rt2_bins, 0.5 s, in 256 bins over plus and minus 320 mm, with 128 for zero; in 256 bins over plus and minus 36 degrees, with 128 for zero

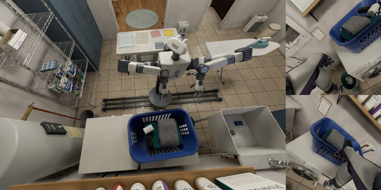R 363 -143 1188, -1 -1 -100, 100 -1 -1, 80, tips 15 -1 124, 21 94 125, 4 94 126, -13 95 121, -28 95 107. L 363 133 1188, 1 0 -100, -100 0 -1, 80, tips 15 1 124, 21 -94 126, 4 -95 126, -12 -95 121, -27 -94 108. Base. Camera 718 -337 2010, -40 0 -92, 8 100 -4

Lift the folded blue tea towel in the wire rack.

0 128 128 128 128 128 128 40 128 128 128 128 128 128 128 128 128 128 128 128 128 128 128 128 128 128 128 128 128 41 128 128 128 128 128 128 128 128 128 128 128 128 128 128 128 128 66 128
